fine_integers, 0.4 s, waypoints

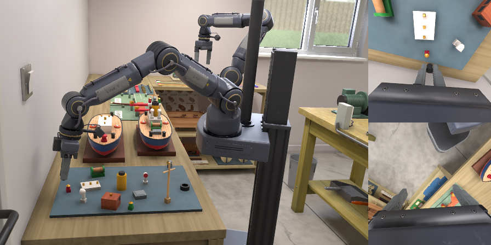R 228 -419 325, 0 0 -100, 43 90 0, 110. L 512 628 76, 15 9 -98, -51 86 0, 15. Base. Camera 4 1571 563, 15 -95 -28, -98 -17 6
22764,-41928,32515,6892,30644,75,11000,51153,62816,7647,-7876,28671,714,1528,0,0,0

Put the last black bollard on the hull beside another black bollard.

22777,-41973,32498,6891,30642,92,11000,57236,49921,11924,-5764,29174,458,0,17,2,-2
